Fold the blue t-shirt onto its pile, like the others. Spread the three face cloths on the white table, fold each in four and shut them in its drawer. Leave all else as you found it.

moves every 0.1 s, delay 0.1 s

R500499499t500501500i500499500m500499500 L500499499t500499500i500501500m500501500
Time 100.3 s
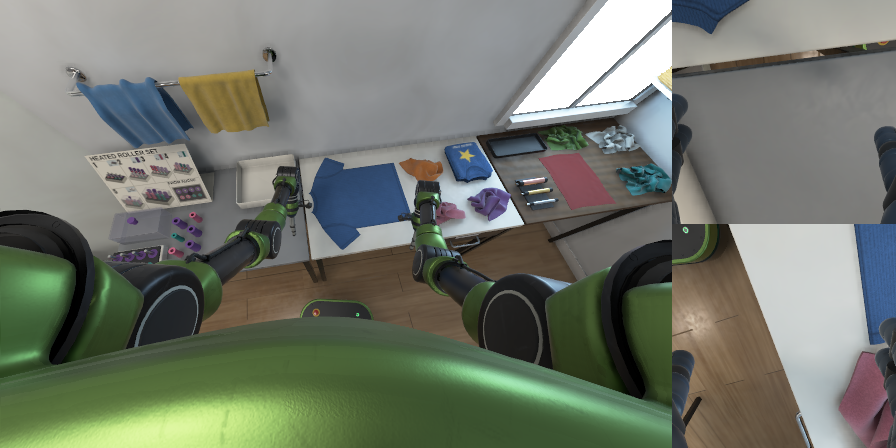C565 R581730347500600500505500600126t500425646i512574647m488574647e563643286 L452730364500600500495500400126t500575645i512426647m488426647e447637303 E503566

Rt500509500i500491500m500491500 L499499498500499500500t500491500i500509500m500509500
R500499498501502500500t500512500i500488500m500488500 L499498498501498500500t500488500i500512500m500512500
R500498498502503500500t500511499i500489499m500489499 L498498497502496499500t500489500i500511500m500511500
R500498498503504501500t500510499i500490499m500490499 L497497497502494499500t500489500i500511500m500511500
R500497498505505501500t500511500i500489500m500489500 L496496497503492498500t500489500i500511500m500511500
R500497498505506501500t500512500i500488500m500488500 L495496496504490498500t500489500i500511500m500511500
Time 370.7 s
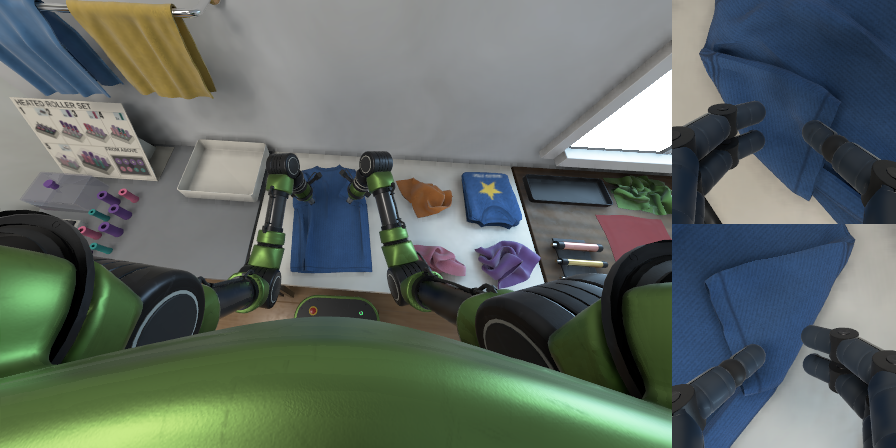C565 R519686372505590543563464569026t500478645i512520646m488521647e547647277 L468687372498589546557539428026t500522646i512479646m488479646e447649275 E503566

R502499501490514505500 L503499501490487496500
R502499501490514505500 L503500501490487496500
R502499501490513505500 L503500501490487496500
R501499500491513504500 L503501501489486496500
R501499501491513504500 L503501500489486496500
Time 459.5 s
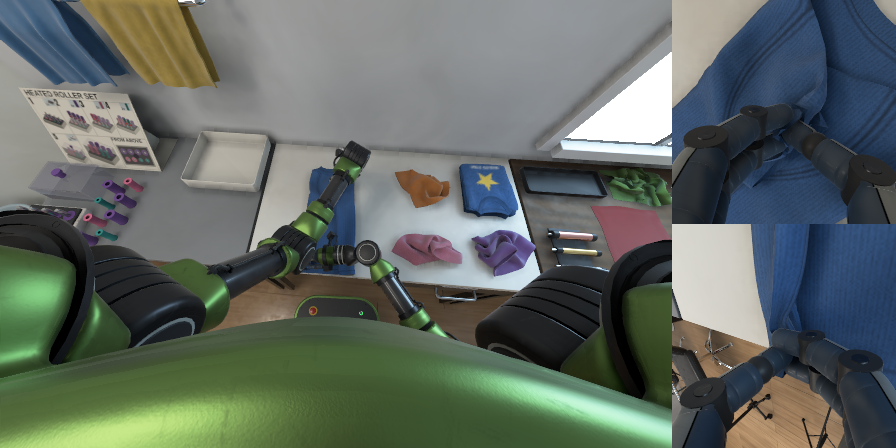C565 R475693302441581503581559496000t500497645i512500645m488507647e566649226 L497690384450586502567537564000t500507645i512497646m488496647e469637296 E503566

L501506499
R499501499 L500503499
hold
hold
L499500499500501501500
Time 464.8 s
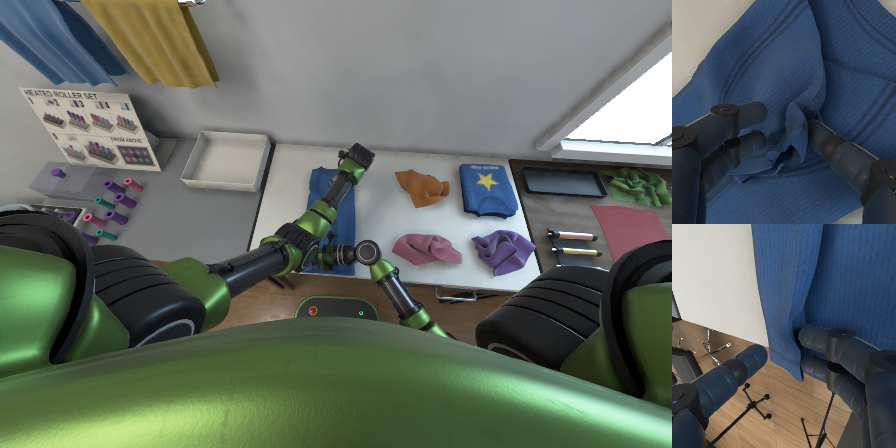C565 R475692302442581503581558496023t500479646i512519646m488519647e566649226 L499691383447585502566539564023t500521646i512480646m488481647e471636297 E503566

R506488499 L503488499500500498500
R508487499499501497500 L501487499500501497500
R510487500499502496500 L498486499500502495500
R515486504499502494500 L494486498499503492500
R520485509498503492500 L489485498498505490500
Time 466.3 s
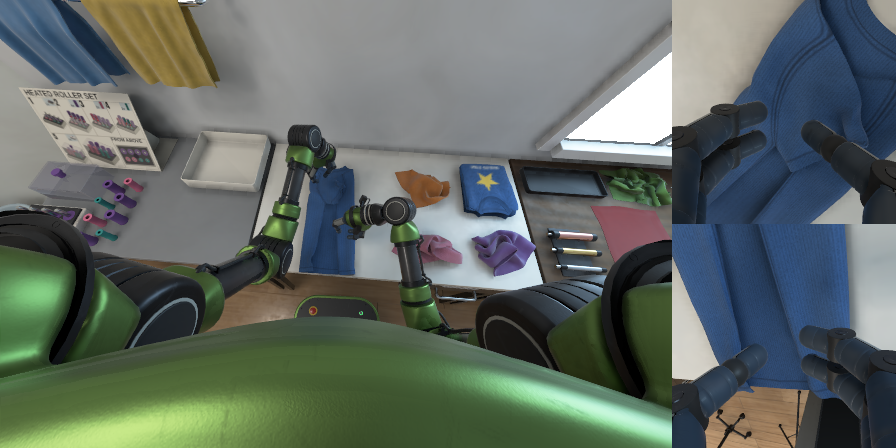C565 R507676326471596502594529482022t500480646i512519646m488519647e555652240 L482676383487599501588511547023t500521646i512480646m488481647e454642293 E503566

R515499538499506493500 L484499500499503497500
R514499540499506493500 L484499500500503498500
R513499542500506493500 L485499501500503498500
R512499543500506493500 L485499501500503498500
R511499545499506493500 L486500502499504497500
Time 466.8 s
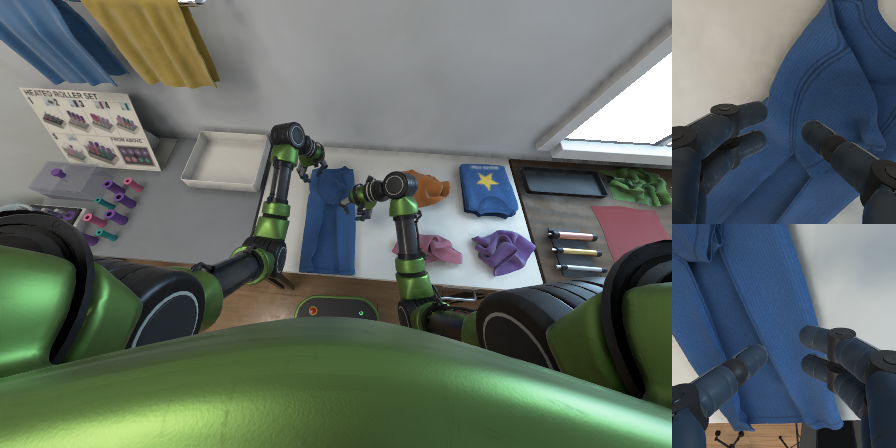C565 R514676344482598501595518473022t500480646i512519646m488519647e552651258 L475676383493600501591506542023t500521646i512480646m488481647e450642293 E503566

R510499546499506493500 L486500502499504497500
R509498547500506493500 L487499502500503498500
R508499545500505493500 L488499502500503498500
R506498542500505494500 L490499502500503498500
R505499538500504495500 L491499502
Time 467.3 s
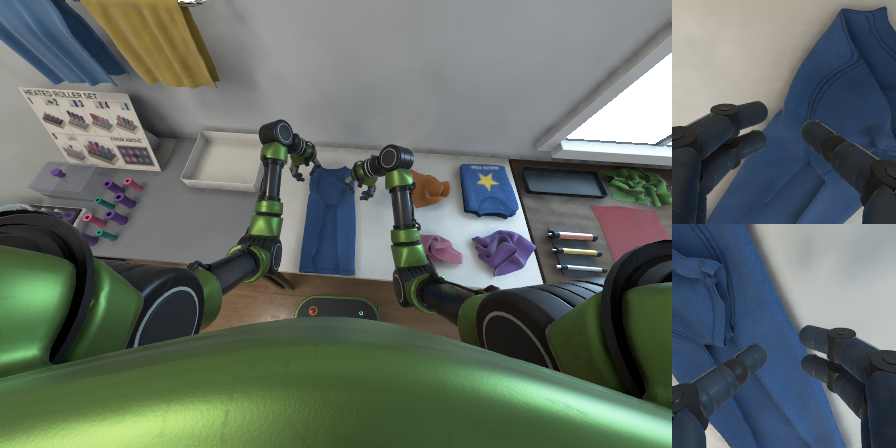C565 R519676365493600500593507464022t500480646i512519646m488519647e550647277 L469676384497600500593502537023t500521646i512480646m488481647e447642294 E503566

R503499532500504496500 L493499502500502499500
R502499527500503497500 L495499501500502499500
R502498521500502497500 L496499501
R501499516500502498500 L497499500500501499500
R501499509
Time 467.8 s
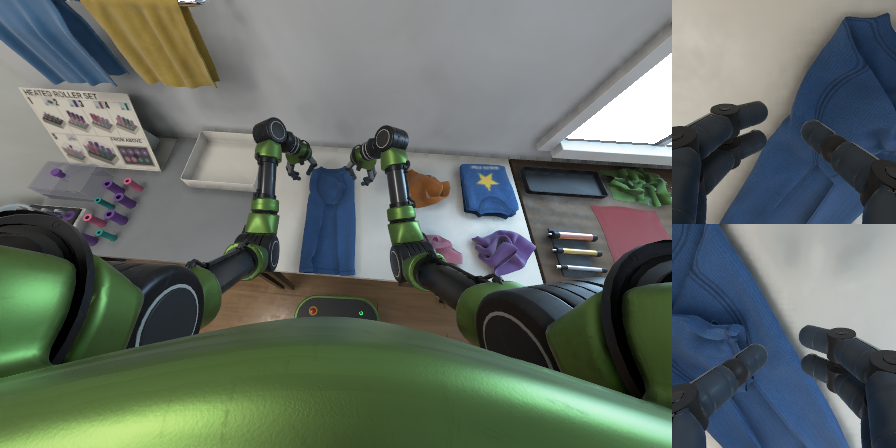C565 R521676380499600499591501459022t500480646i512519646m488519647e548641290 L466676385499600500594501533023t500521646i512480646m488481647e446641295 E503566

hold
hold
hold
hold
hold
B503500500
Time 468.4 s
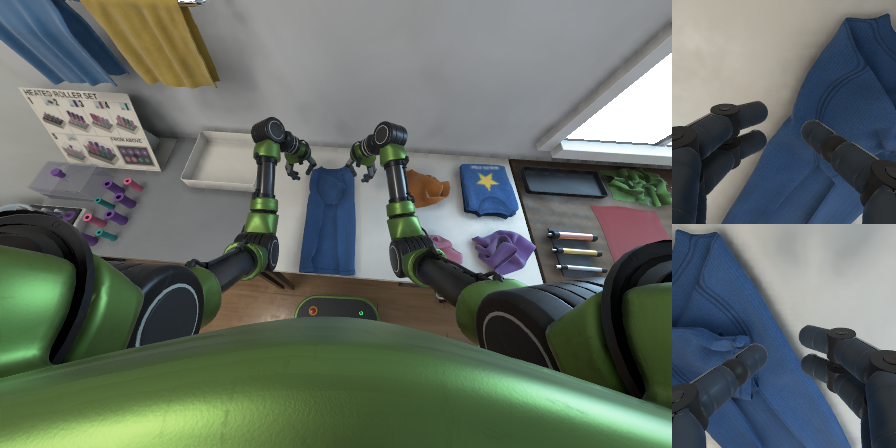C565 R521676383500600500591500458022t500480646i512519646m488519647e548640292 L466676385500600500594500533023t500521646i512480646m488481647e445641295 E503566

B512501501
L500500500 B523503502
B529504502
R499502503 B527503501
B516502501
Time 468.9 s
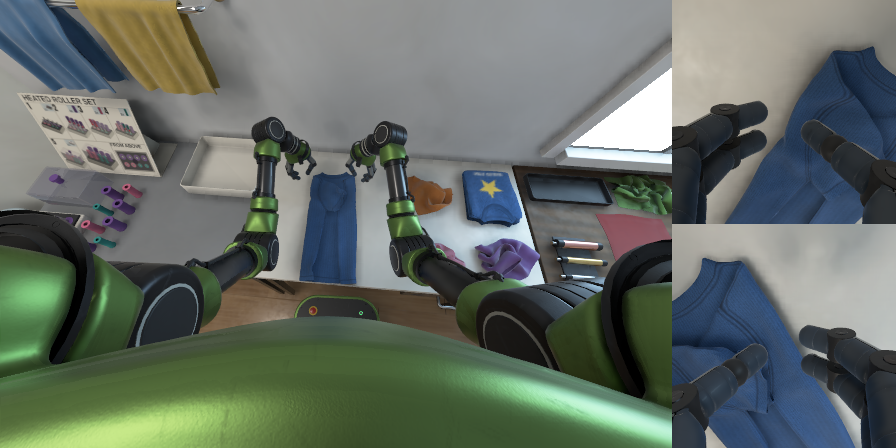C565 R521676383500600500591500458022t500480646i512519646m488519647e548640291 L465676386500600500594500533023t500521646i512480646m488481647e446641294 E503566

hold
hold
hold
hold
hold
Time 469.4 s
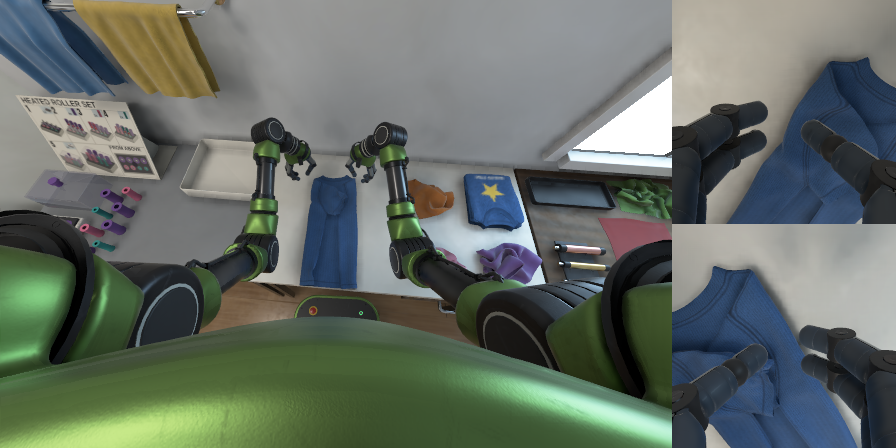C565 R521675383500600500591500458022t500480646i512519646m488519647e548640293 L465675386500600501594500533023t500521646i512480646m488481647e445642297 E503566

hold
hold
hold
hold
hold
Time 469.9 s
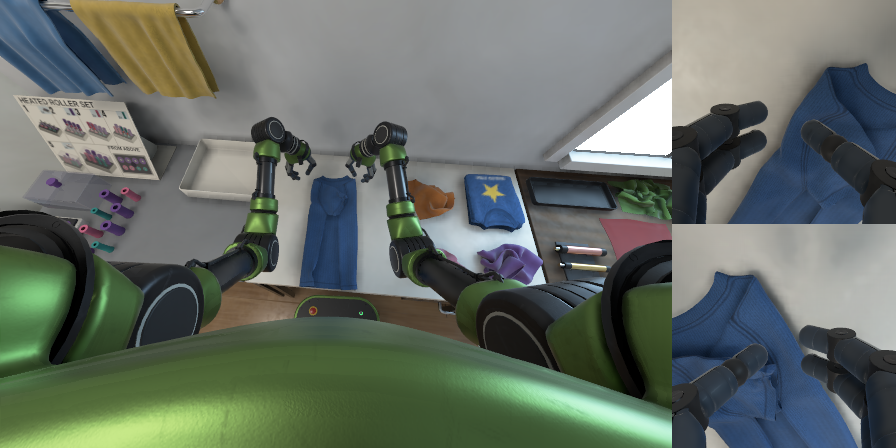C565 R521676383500600500591500458022t500480646i512519646m488519647e548640292 L465676385500600500594500533023t500521646i512480646m488481647e445641295 E503566

hold
Rt500499500i500501500m500501500 Lt500501500i500499500m500499500
R500502501i500502500m500502500 L502502501
R500504503500499500500 L504505502500501500500
R499509507500498500500t500499500 L506509504500503500500m500499500
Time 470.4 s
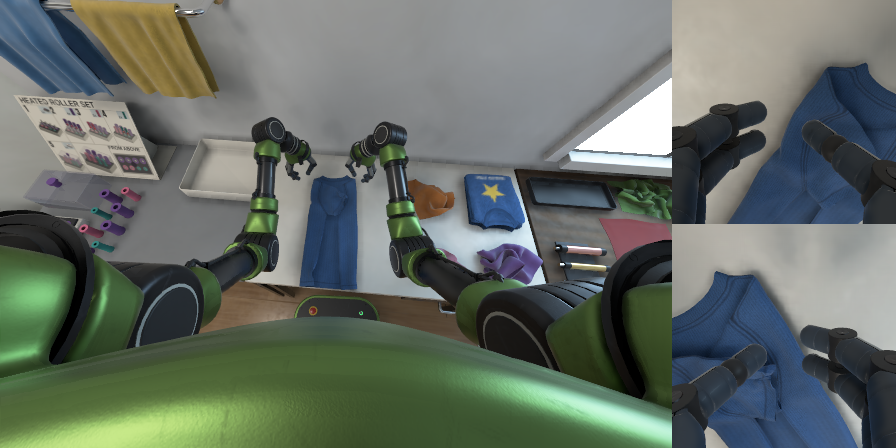C565 R521676383500600500591500458024t500479646i512520647m488520647e548640292 L466676386500600500594500533025t500522646i512479647m488480647e445641295 E503566

R499513510500497500500 L508512506500504500500
R498516512500496500500 L509516508500504500500
R498517512501495500500 L509517508500504500500
R498518510501495500500 L509518507500504500500
R499518509501496500500 L508518506501505500500
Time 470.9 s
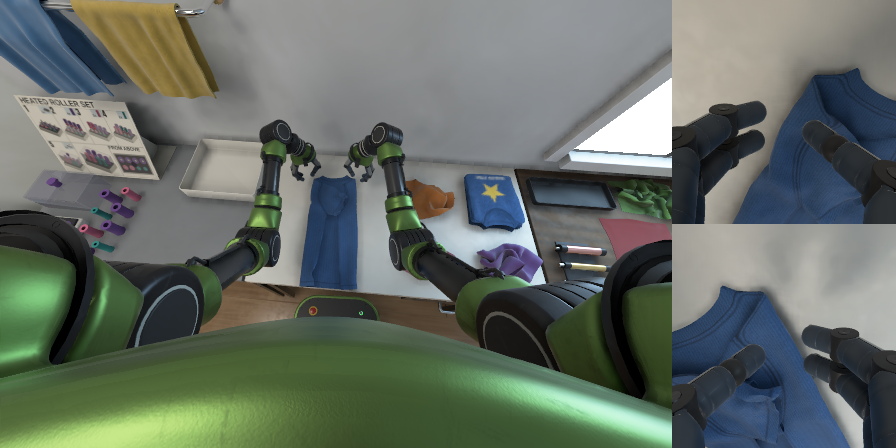C565 R520683388500600499593500463026t500478646i512521647m488521647e547638296 L469683389500600500596500527026t500522646i512479647m488479647e447640298 E503566

R499518507500496500500 L506518504501505500500
R499518505500496500500 L505518503500504500500
R499518503 L503518502500503500500
R500518502 L502518502
R500517501 L502517501
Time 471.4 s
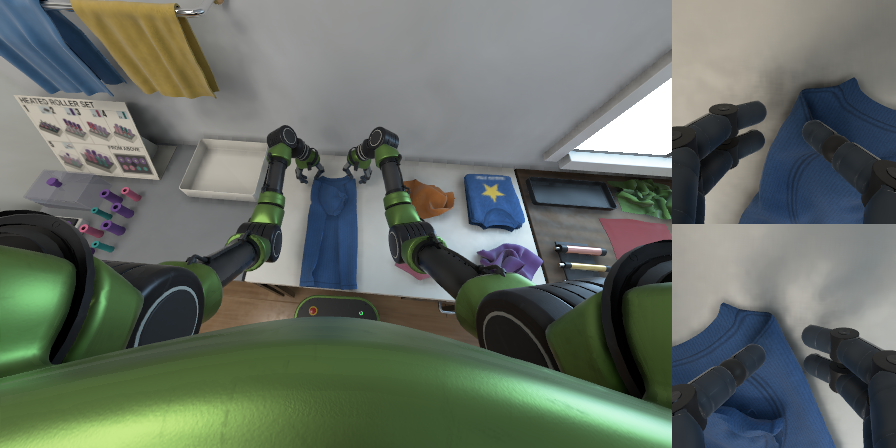C565 R519692391500600499595500469026t500478646i512521647m488521647e547635300 L472692391500600500598501521026t500522646i512479647m488479647e448638301 E503566

R500515500 L502515500
R500512499501500500500 L501512500
R500508499 L500508499
R500504500 L500504499
hold
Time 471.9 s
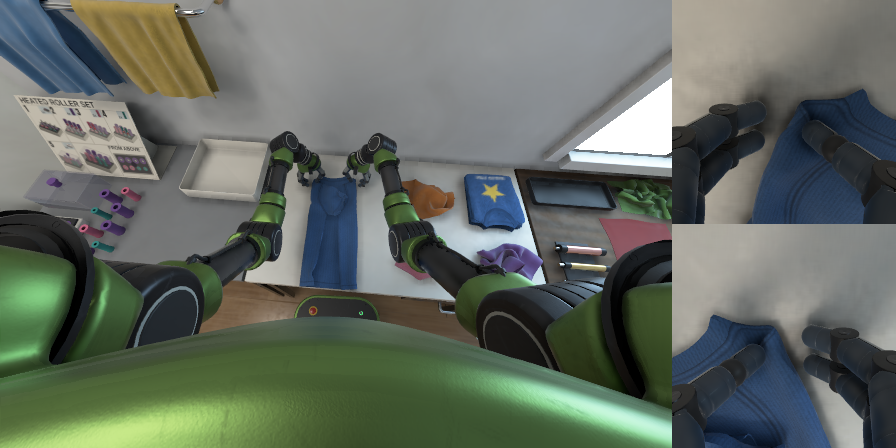C565 R519698392500600500595500469026t500478646i512521647m488521647e547635300 L472698392500600500598500521025t500522645i512479647m488479647e448638302 E503566

R500501499
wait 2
R499500499t500504500i500495500m500495500 L501501499t500496500i500505500m500505500
R498500500 L502501500
R497500500t500505500i500495500m500495500 L503501500t500496500i500505500m500505500
R496500500t500504500i500495500m500495500 L503501500t500496500i500505500m500505500
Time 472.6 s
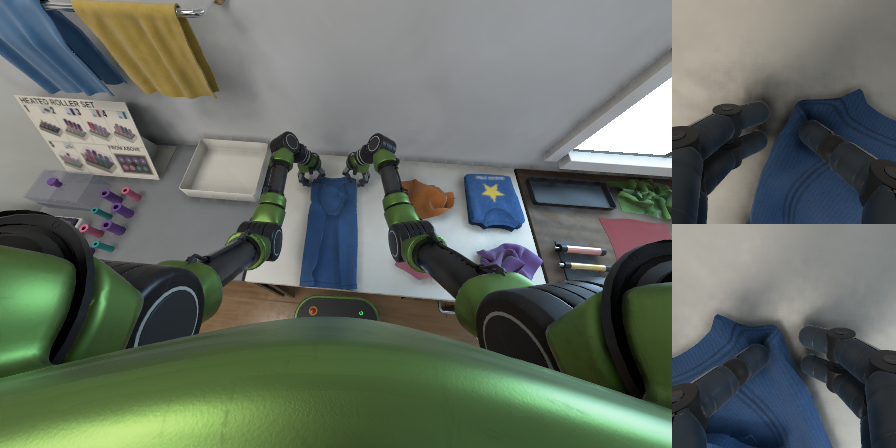C565 R519698392500600500595500469020t500481645i512518647m488518647e547634301 L473698392500600500598500521019t500519645i512482647m488482647e448637302 E503566

R496500500t500504500i500495500m500495500 L504501499500500500500t500496501i500505500m500505500
R496500500t500504500i500495500m500495500 L504501499t500497501i500505500m500505500
R496500500t500504501i500495500m500494500 L504501499t500496501i500505500m500505500
R497500500t500504501i500495500m500494500 L503501500t500496500i500505500m500505500
R498500500t500504501i500495500m500494500 L502501499t500496500i500505500m500505500
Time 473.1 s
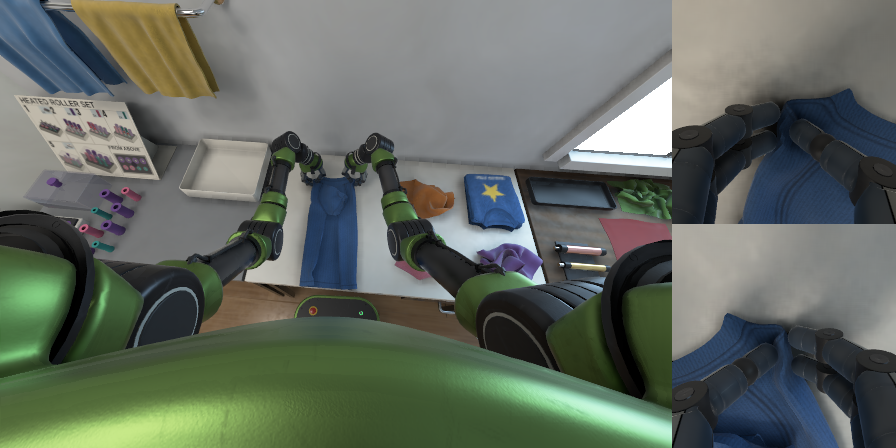C565 R517698393500600500595500469006t500488645i512511647m488511647e546634302 L474698393500600500598500521006t500512645i512489647m488489647e449637303 E503566

Rt500505500i500495500m500494500 Lt500496500i500505500m500506500
Rt500506499i500494499m500493499 Lt500496501i500505500m500506500
Rt500502499i500493499m500492498 Lt500496500i500506499m500506499
Ri500492499m500496498 Lt500499499i500502499m500503498
Rt500508497i500494497m500492497 Lt500489495i500510496m500511495
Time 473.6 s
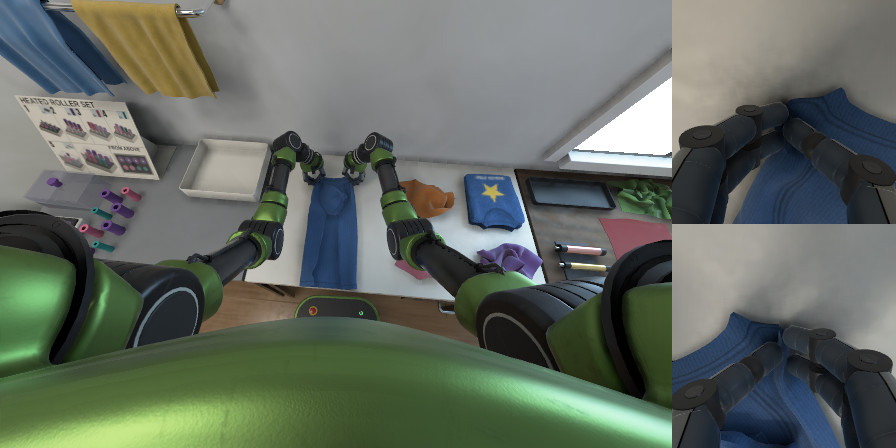C565 R517698393500600500595500469001t500490647i512508648m488508648e546634302 L475698393500600500598500521000t500508646i512494647m488494648e449637303 E503566

Rt500518492i500488493m500486493 Lt500480489i500516492m500517491
Rt500526486i500481489m500479489 Lt500474485i500521489m500522489
Rt500528484i500479489m500477488 Lm500521489
Rt500527484i500479489m500477488 Lt500477486
hold
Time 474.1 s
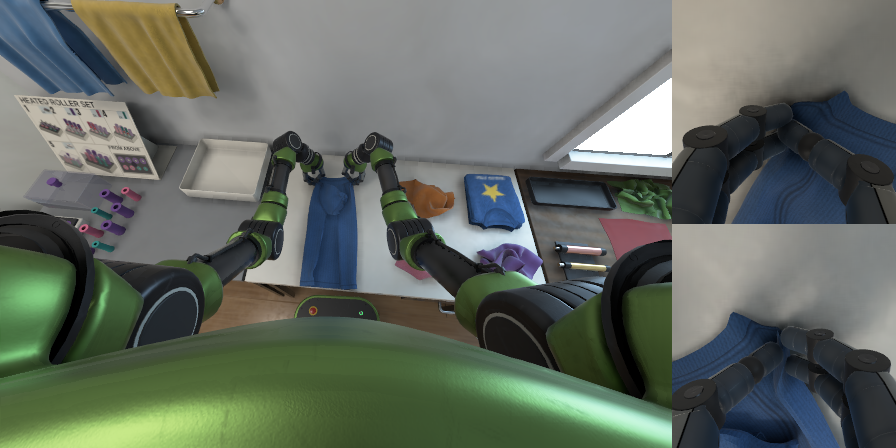C565 R517698393500600500595500469000t500491646i512507647m488507648e546634302 L475698393500600500598500521000t500503643i512497646m488499646e449637303 E503566

R501499498 L501498498t500480488
R501496498501500500500 L500495498501500500500
R500491497503500500500 L500490498502500500500
R500486497504500500500 L500486497504500500500
R500483496504500500500 L500483496504500500500
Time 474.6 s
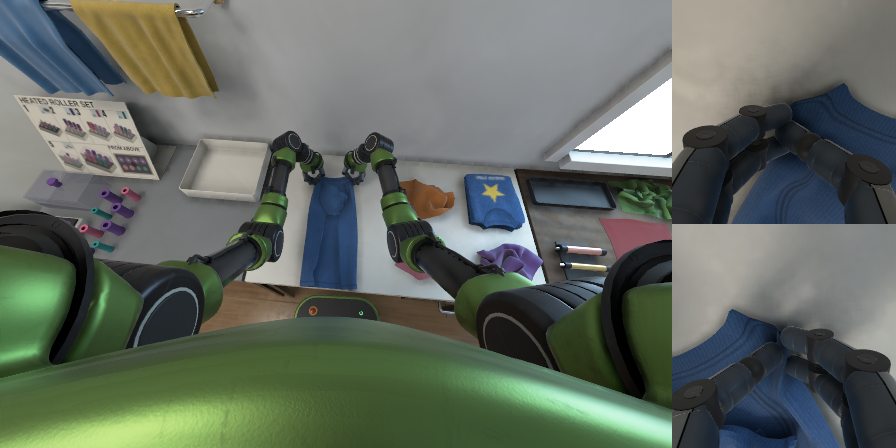C565 R517696392500600502595501469000t500491646i512507647m488507648e546635300 L475696392500600502598500521000t500502643i512497647m488499646e449638301 E503566

R500482495504500500500 L500482495504500500500
R500484496504500500500 L500483496504500500500
R500486497503500500500 L500486497504500500500
R500490497502500499500 L500491498
hold
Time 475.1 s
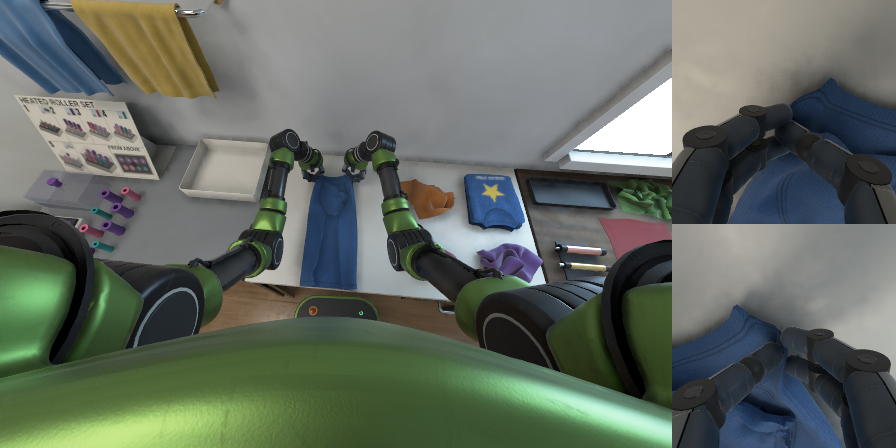C565 R517689391500600508595502469000t500491646i512507647m488507648e546638296 L475689391500600508598498521000t500502643i512497647m488499646e448640297 E503566

hold
hold
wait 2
R500495496502500500500 L500495496501500499500
R500491492503500500500 L500491492503500499500
R501485486505499500500 L500484487505501500500
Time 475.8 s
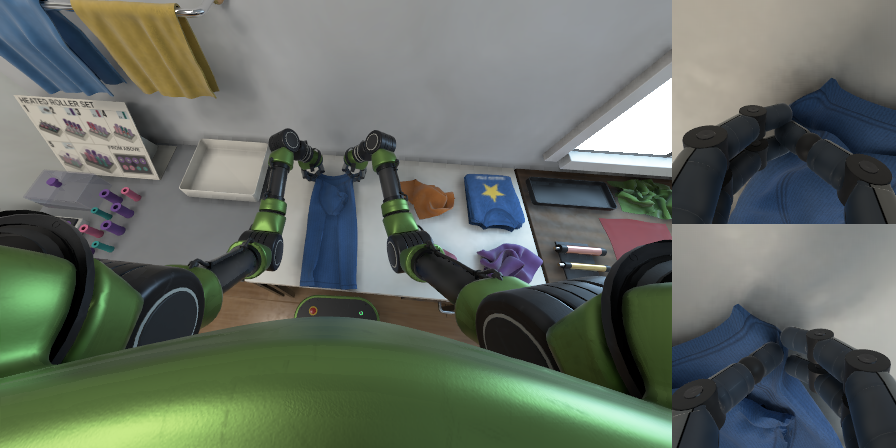C565 R517688390501600510595502469000t500491646i512507647m488507648e546638295 L475688390501600509598498521000t500502643i512497647m488499646e448641296 E503566

R501480482506499500500 L499480482507501500500
R500476479508499500500 L499475480508501500500
R499473478508499499500 L499473478508501500500
R499472478508499499500 L499471478508501500500
R499471479507499499500 L499471479507500500500
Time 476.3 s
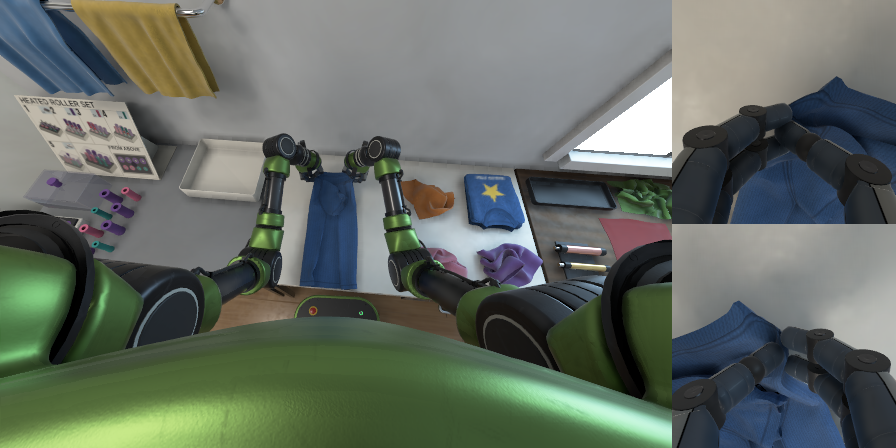C565 R516678383501598521596505471000t500491646i512507647m488507648e547644284 L475678383501598520598495519000t500502643i512497647m488499646e447645286 E503566

R499471479507500500500 L499472479507500499500t500481488
R499471478507500500500 L499472478507500499500
R499473476507500500500 L499474476507500500500
R499475474507500499500 L499475475507500500500
R499479474507500499500 L499479474507500500500
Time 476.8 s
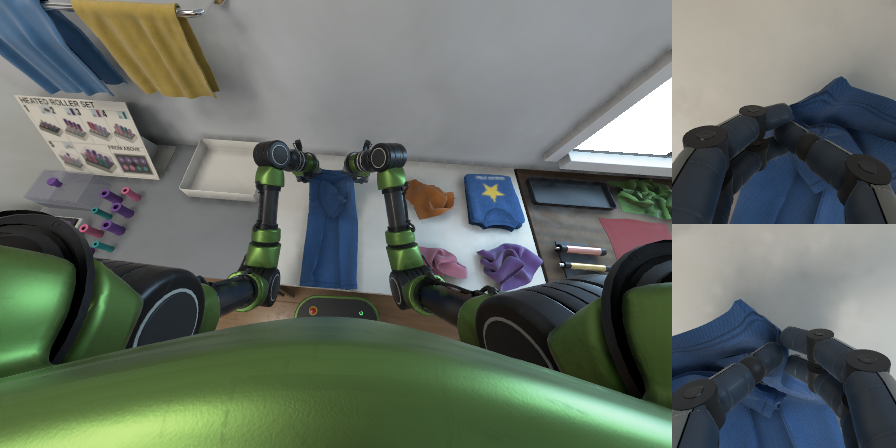C565 R516665373502595532596508472000t500491646i512507647m488506648e548648274 L474665373502595532598492518000t500502643i512497647m488500646e446649275 E503566

R499482475507500500500 L499481474507500499500
R499486479506500500500 L499486479506500500500
R499490484504500500500 L499490484504500500500
R500495491 L500495491
hold
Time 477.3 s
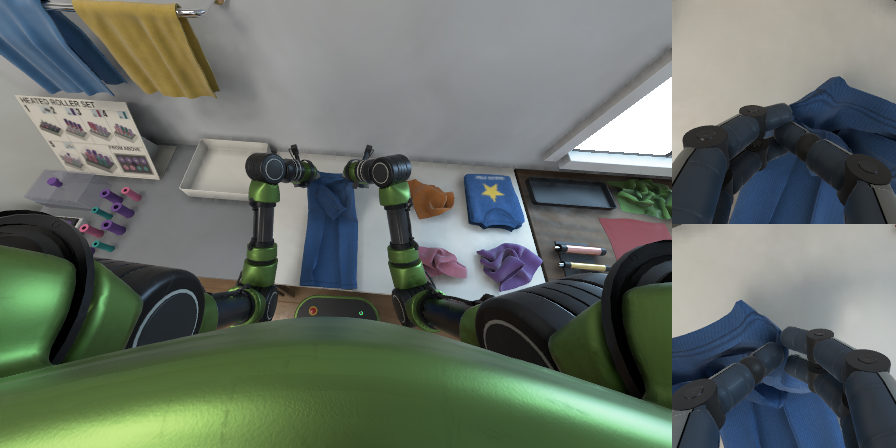C565 R515658364502591540596510473000t500491646i512507647m488506648e550650264 L473658365502591541598490517000t500502643i512497647m488500646e445651265 E503566

hold
R500499499
hold
hold
hold
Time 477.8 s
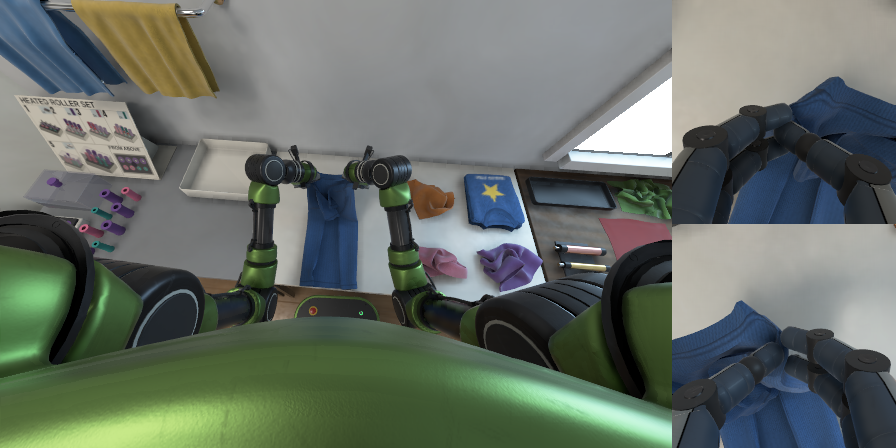C565 R516658364502592540596510473000t500491646i512507647m488506648e550650263 L474658364502591540598490517000t500502643i512497647m488500646e445651264 E503566

hold
hold
hold
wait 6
B499500500
B492500500
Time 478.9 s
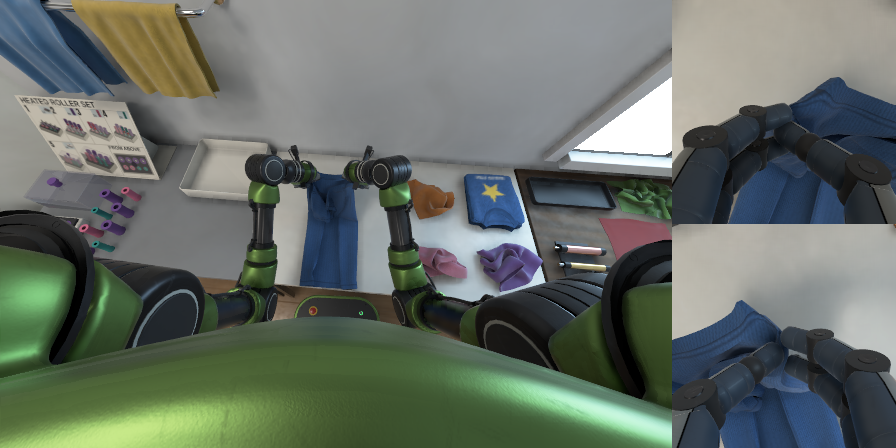C565 R516658364502592540596510473000t500491646i512507647m488506648e550650263 L474658364502591540598490517000t500502643i512497647m488500646e445651264 E503566

B479500499
R500498496501500500500 B465500499
B453500499
B445501499
B441501499
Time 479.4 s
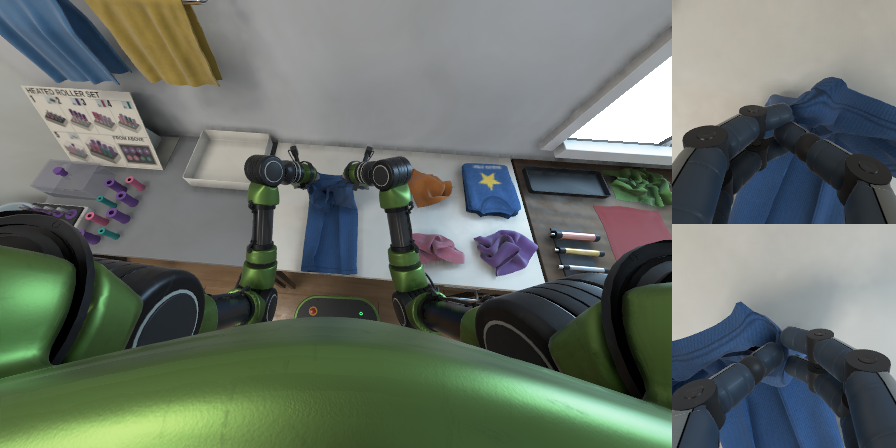C566 R515658363502591541596510473000t500491646i512507647m488506648e550650264 L473658363502591540598490517000t500502643i512497647m488500646e445651265 E503566

B441500499
B444500498
B451500498
B460500499
B472500500
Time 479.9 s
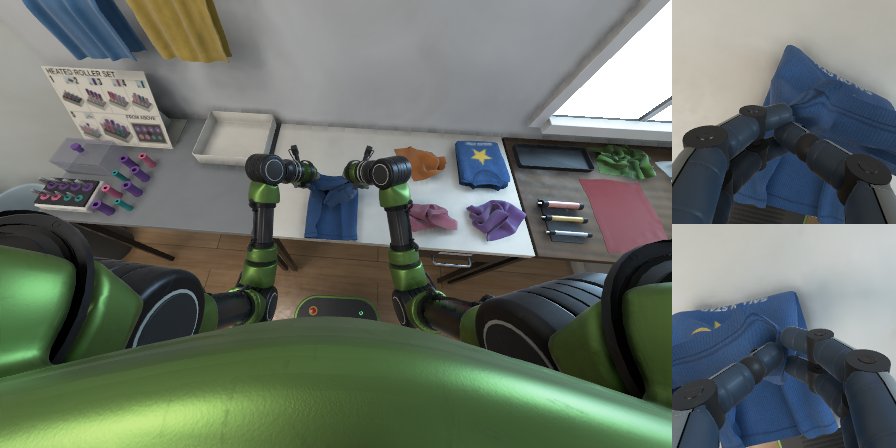C565 R516658365502591541596510473000t500491646i512507647m488506648e550650267 L474658365502591541598490517000t500502643i512497647m488500646e445651268 E503566

B485500500
hold
hold
hold
hold
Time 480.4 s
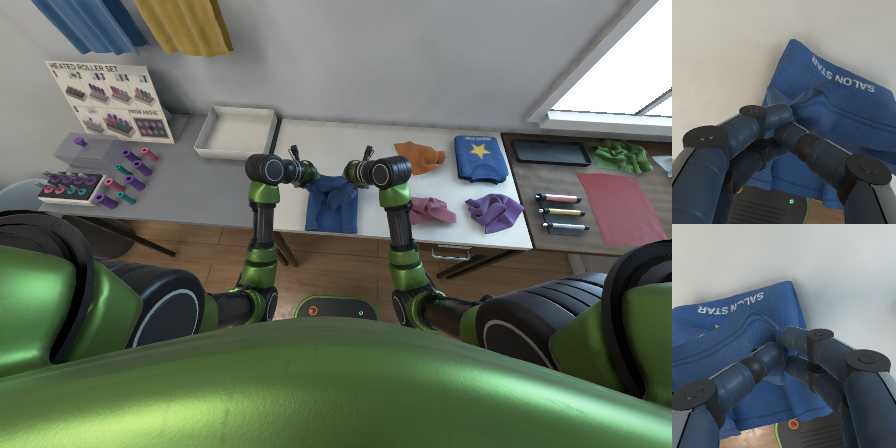C565 R516658364502591541596510473000t500491646i512507647m488506648e550650263 L474658364502592540598490517000t500502643i512497647m488500646e445651264 E503566

hold
hold
hold
hold
hold
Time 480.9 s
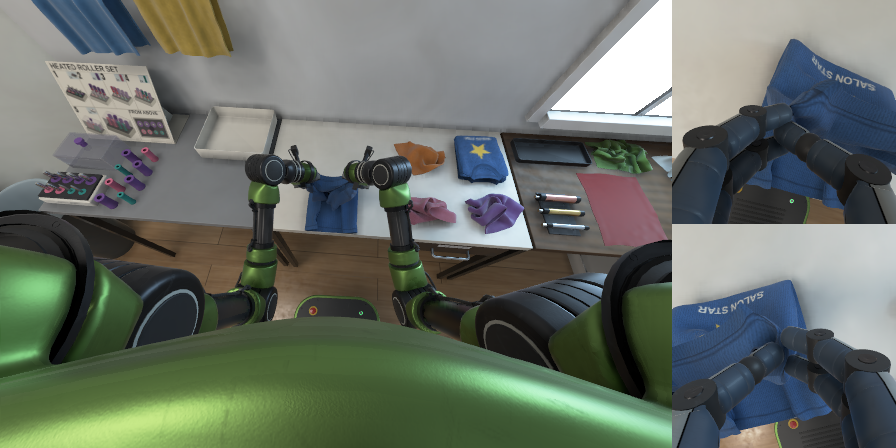C565 R516658364502591541596510473000t500491646i512507647m488506648e550650263 L474658364502591540598490517000t500502643i512497647m488500646e445651264 E503566

hold
hold
hold
hold
R500500497502500500500 L500500497502500500500
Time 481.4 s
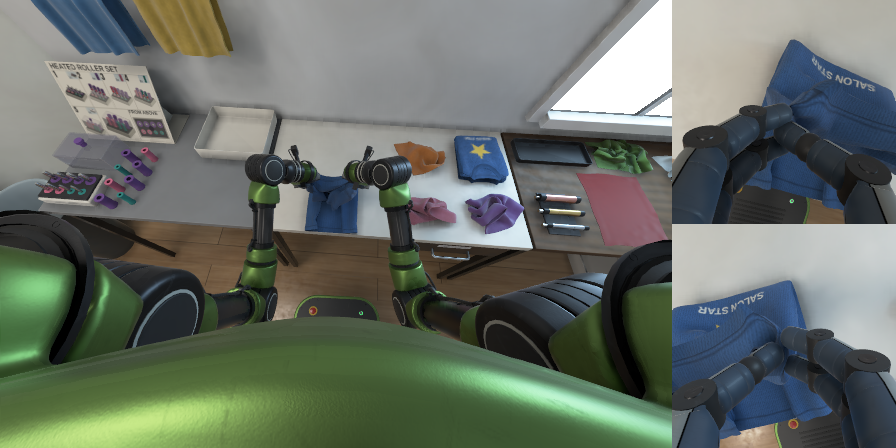C565 R516658364502591541596510473000t500491646i512507647m488506648e550650263 L474658364502591540598490517000t500502643i512497647m488500646e445651264 E503566

R500502494504499500500 L500502494504500500500
R499504488507499499500 L499504489507501500500
R499507483509498499500 L499507484510501500500
R498511480512498498500 L499511480512501500500
R499514478513498498500 L499515478513501500500
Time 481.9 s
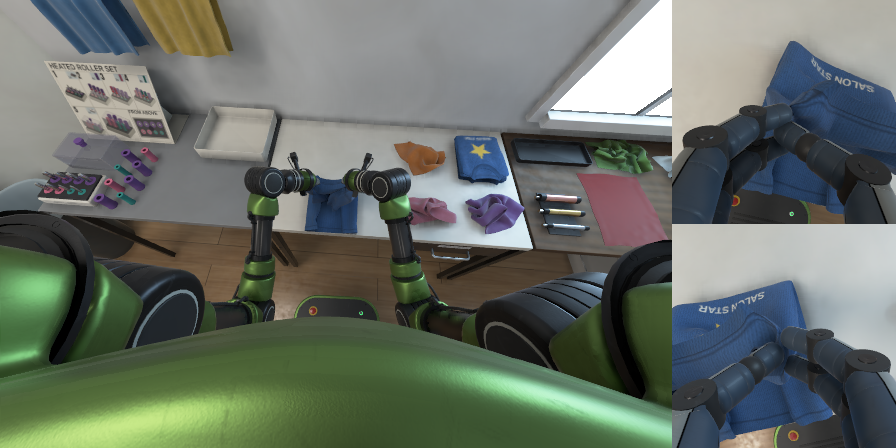C565 R515660360502587549596511475000t500491646i512507647m488506648e551651256 L473660360502587549598489515000t500502643i512497647m488500646e444652256 E503566

R499517476514498498500 L499517477514501500500
R499520476514498499500 L499520477514501500500
R499523475513499499500 L499523475513501500500
R499527474512500500500 L499527474513500500500
R499530475512500500500 L499530474512500500500
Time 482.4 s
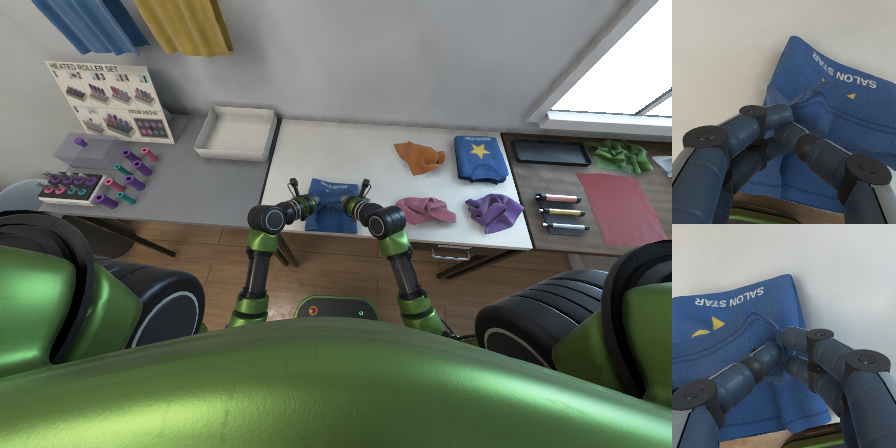C565 R515669350503575566597513480000t500491646i512507647m488506648e559651234 L473669351503575566598486511000t500502643i512497647m488500646e440649232 E503566

R500532476512500500500 L499532476512500500500
R500533478511500499500 L499533479511500499500
R500533481510500499500 L499533481510500499500
R499532485509500500500 L499532484508500500500
R499530488507500500500 L499530487507500500500
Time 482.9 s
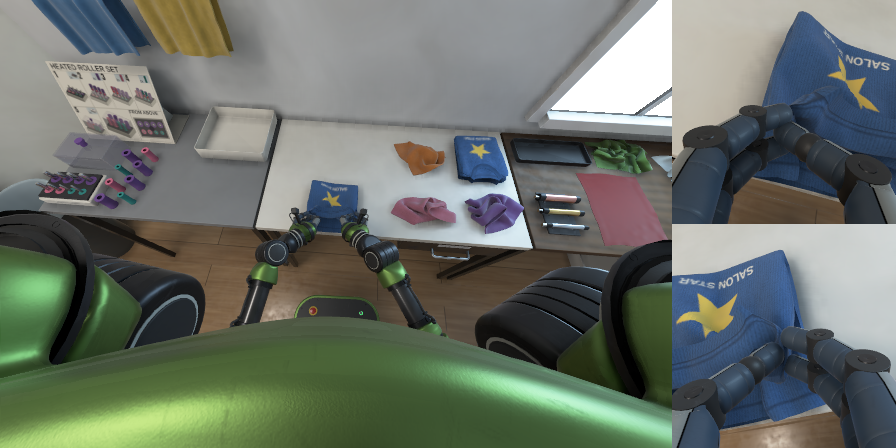C565 R514683341504563578597516482000t500491646i512507647m488506648e568646219 L473683342504563578598483509000t500502643i512497647m488500646e435643214 E503566

R499524491506500500500 L499524491506500500500
R500517493 L499517494504500500500
R500509496 L500509497
L500504499501500500500
hold
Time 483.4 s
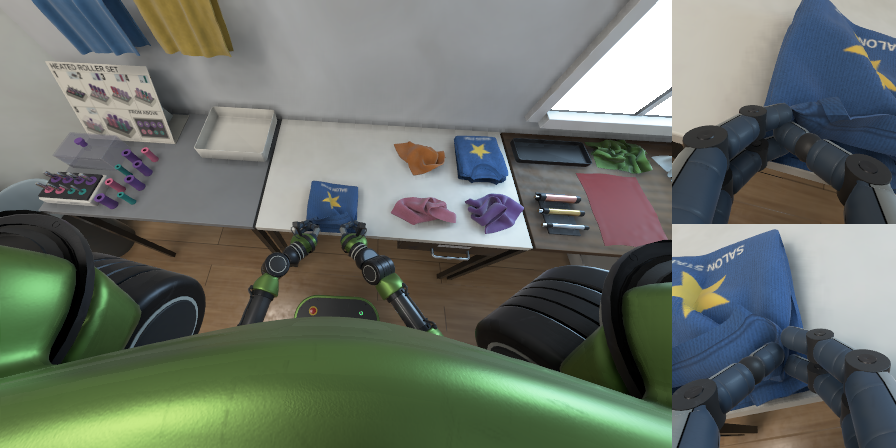C565 R514692338504558582597517483000t500491646i512507647m488506648e572645217 L472692338503557582598483508000t500502643i512497647m488500646e433641210 E503566

hold
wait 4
R500500501
hold
hold
hold
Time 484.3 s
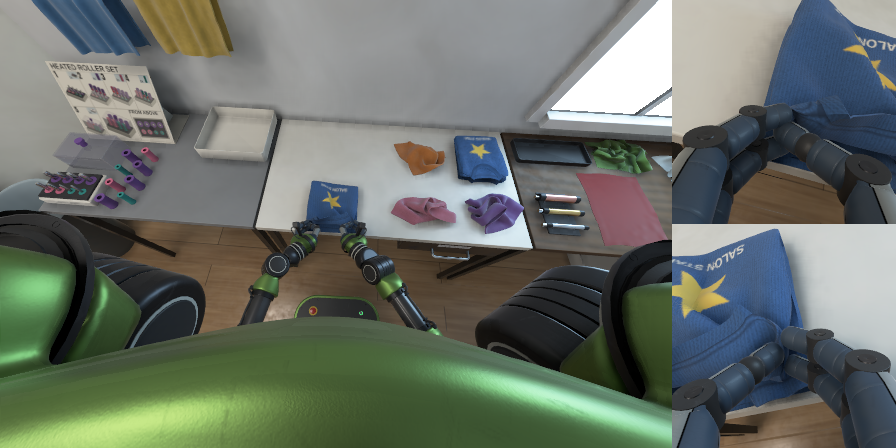C565 R514692338504558582597517483000t500491646i512507647m488506648e572645217 L472692339503557582598483508000t500502643i512497647m488500646e433641210 E503566

L501500500
R501499501 L501500501 B499500500
R501499502 L501500503 B497500500
R501499504501500500500 L501500505 B496501500
R501500506 L501499506 B494501500
R502500508 L501500508 B492501500
R502499509 L502500509 B491501501
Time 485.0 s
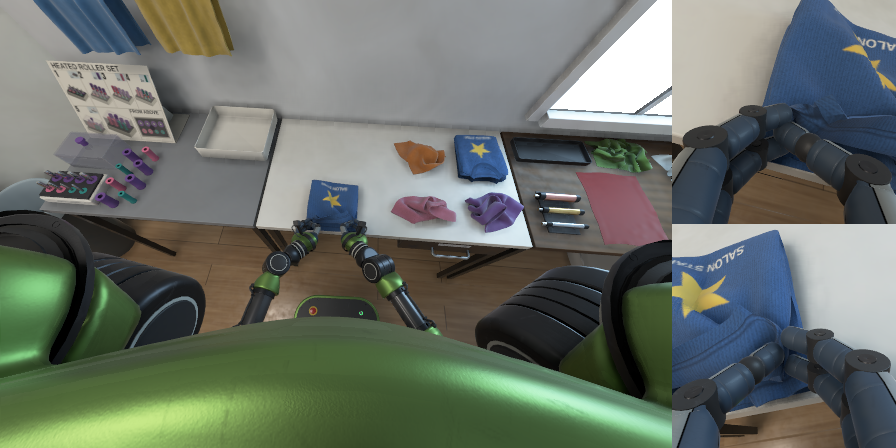C565 R515692339504557582597517484000t500491646i512507647m488506648e571645217 L473692340503557582598483508000t500502643i512497647m488500646e433642212 E503566

R503499510 L503499511 B490502501
R503500513 L503499513 B488502500
R503500514 L503499514 B487502500
R504500515 L503500515 B486502501
R504499516 L504499516 B485502501
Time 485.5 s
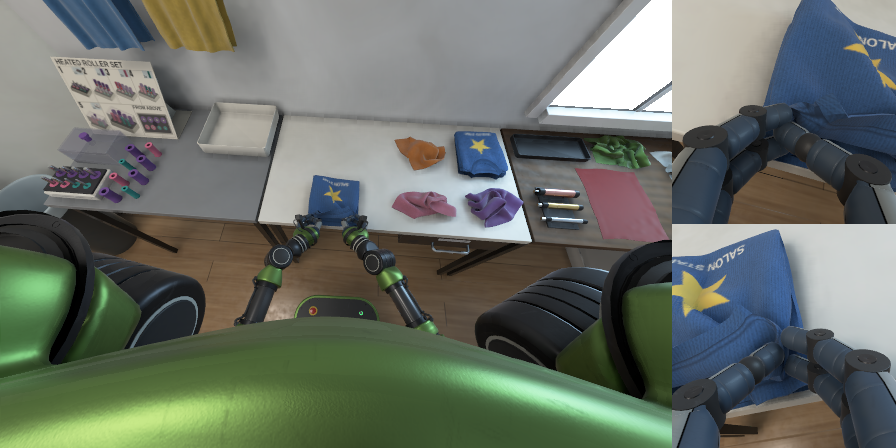C565 R516692345504557582597517484000t500491646i512507647m488506648e567647220 L474692346503557582598483508000t500502643i512497647m488500646e435644217 E503566

R504499517 L504500517 B485502501
R504499517 L505499517500501500500 B485502500
R504500517 L505500518 B484502500
R505500518 L505499518 B484503501
R505499517 L504499517 B484503501
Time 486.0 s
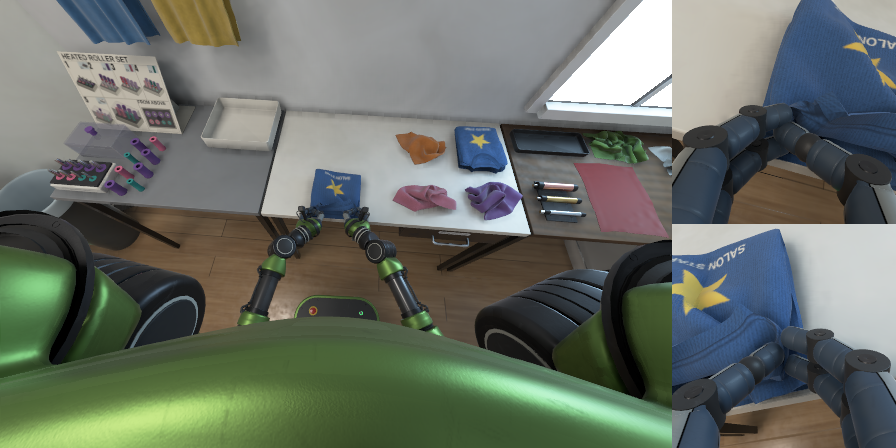C565 R518692353504557582597517484000t500491646i512507647m488506648e562649224 L476692354504557582598483507000t500502643i512497647m488500646e437647224 E503566

R504499517 L503500516 B485502501
R504499516 L504499517 B485502501
R504500515 L504500516 B486502500
R504500514500501500500 L504499515 B487502500
R503499513 L503499513 B488502501
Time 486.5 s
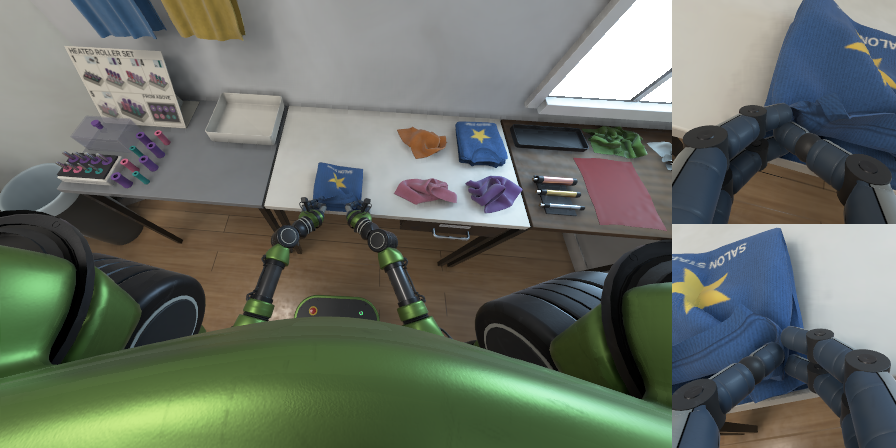C565 R520692361504557582597517484000t500491646i512507647m488506648e559650230 L478692362504557582598483507000t500502643i512497647m488500646e438649232 E503566

R503500512 L503499512 B489502501
R503499510 L503500510 B491501500
R502499508 L503499508 B493501500
R502500507 L502500507 B494501500
R501500505 L501500505 B495501500
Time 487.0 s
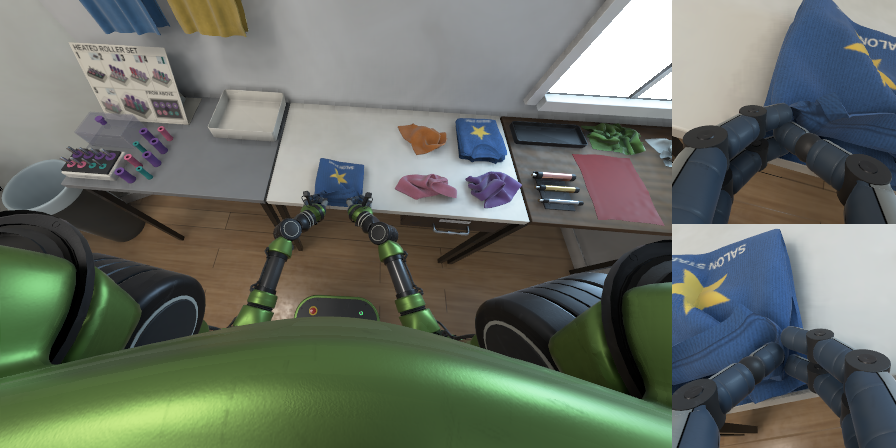C565 R521692366505557582597517483000t500491646i512507647m488506648e557651235 L479692367504557582598483507000t500502643i512497647m488500646e440650237 E503566

R501499503
L501499501
hold
hold
L500499499
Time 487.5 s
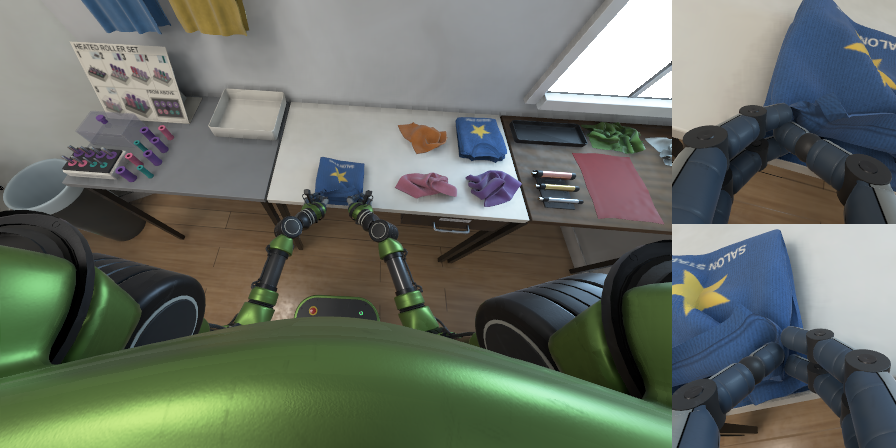C565 R521692368505557582597517483000t500491646i512507647m488506648e557651236 L479692369504557582598483507000t500502643i512497647m488500646e440651239 E503566

hold
hold
hold
hold
R500499499502500500500 L500499499502500500500
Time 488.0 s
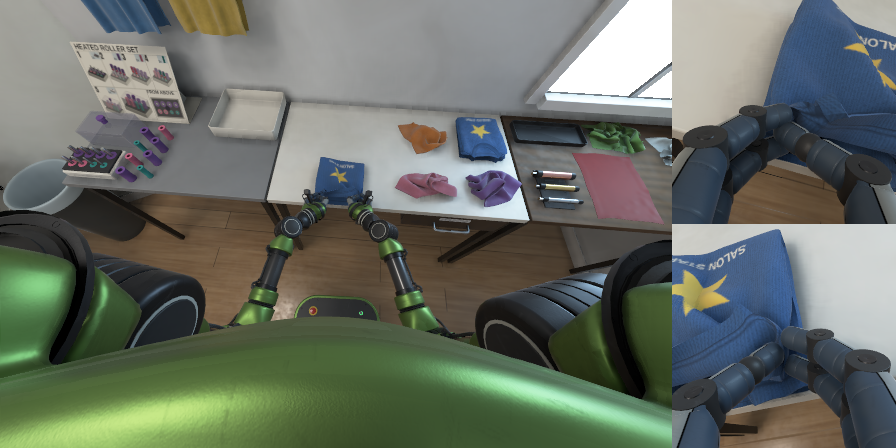C565 R521692368505557582597517483000t500491646i512507647m488506648e557651236 L479692369504557582598483507000t500502643i512497647m488500646e440651239 E503566

R500498497505500499500 L500498498505500500500
R500496496508499498500 L500496497509501501500
R500495495512499498500 L500495497512501501500
R500494494515499497500 L499494496515501502500
R500494492518499497500 L499494496518501502500
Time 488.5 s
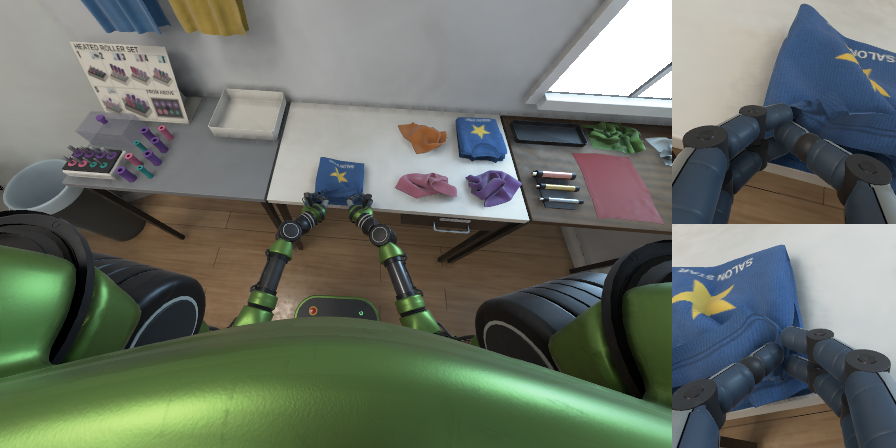C565 R521690367505547588598517486000t500491646i512507647m488506648e557651234 L479690368505547588599483504000t500502643i512497647m488500646e439650237 E503566

R500494492519498496500 L498494495520501502500
R501494492520499496500 L498494495520501502500
R501495492520499496500 L498494495520501502500
R501495493521500496500 L499494496521501502500
R501494493521500496500 L499495496521500502500
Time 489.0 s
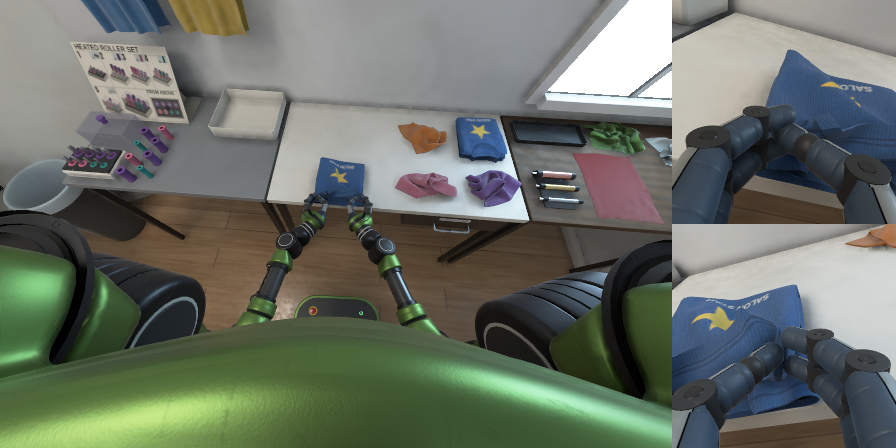C565 R521688364505520598599514492000t500491646i512507647m488506647e559650230 L479687367505520598599486497000t500501642i512500645m488500645e439650234 E503566

R501494494521501496500 L499495496521499502500
R501495493521501496500 L499495496521499502500
R501495493521501496500 L498495496521499502500
R501496493520501495500 L498495496521499502500
R501496494520501495500 L499496495521499502500
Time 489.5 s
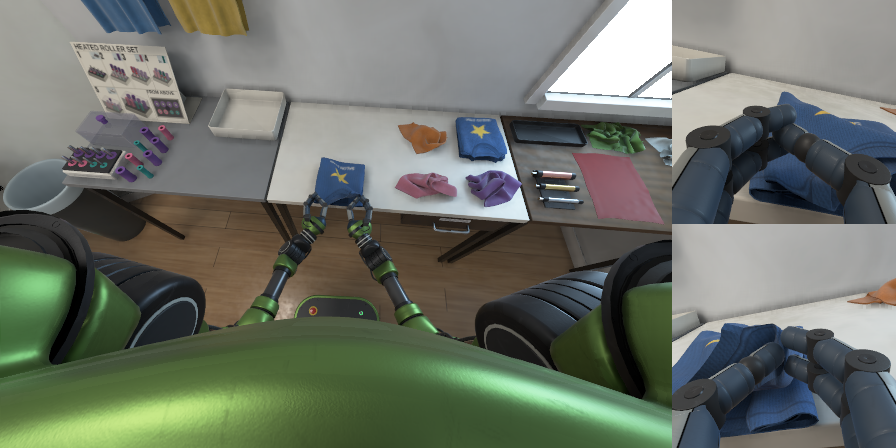C565 R521685361506487599599510496000t500492645i512507647m488506647e558651233 L479685365505488599599490494000t500501642i512500645m488500645e439651238 E503566

R501497494520501496500 L499496496521499502500
R501496494520501496500 L499497496520499502500
R501497494518501497500 L499497496518499502500t500492496i500507496m500507496
R500497494515501497500 L499497496515500501500t500497499i500503498m500503498
R500498496511500498500 L499498497511500501500t500501501i500500499m500499500
